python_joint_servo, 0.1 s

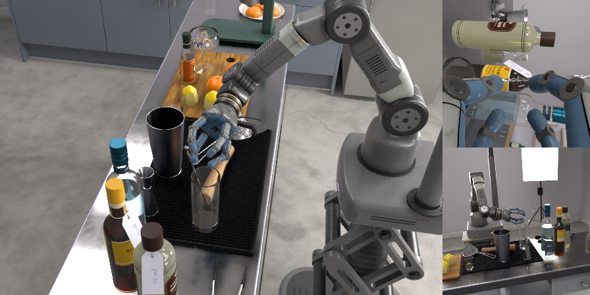R joints -6 30 106 94 70 -92, 443 258 216, 20 96 -20, 71 1 71, 36, tips 0 -25 123, 25 0 123, 0 25 123, -24 0 123. Torso joints 296. Camera 287 1044 915, 11 -75 -65, -99 -17 2
arm.servo_j([-0.099, 0.529, 1.852, 1.645, 1.216, -1.599])
arm.gripper.move(0.036)
arm.move_thumb(0.000, -0.025, 0.123)
arm.move_index(0.025, 0.000, 0.123)
arm.move_middle(0.000, 0.025, 0.123)
arm.move_ring(-0.024, 0.000, 0.123)
torso.move(0.296)

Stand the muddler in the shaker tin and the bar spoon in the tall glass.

arm.servo_j([-0.027, 0.467, 1.871, 1.528, 1.222, -1.532])
arm.gripper.move(0.057)
arm.move_thumb(0.000, -0.036, 0.123)
arm.move_index(0.036, 0.000, 0.123)
arm.move_middle(0.000, 0.036, 0.123)
arm.move_ring(-0.036, 0.000, 0.123)
